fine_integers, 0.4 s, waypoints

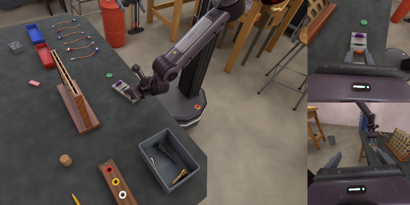R 367 -75 208, 6 97 -25, 98 -1 21, 110. L 562 275 37, 24 -71 -66, -95 -32 0, 31. Camera 795 830 670, -36 -53 -77, -87 49 6
36678,-7498,20789,-13180,-15413,-12581,11000,56242,27512,3708,20246,-14450,9185,3067

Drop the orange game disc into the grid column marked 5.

36620,-7451,20816,-13175,-15421,-12592,11000,59800,26546,16358,23954,-10075,10891,0
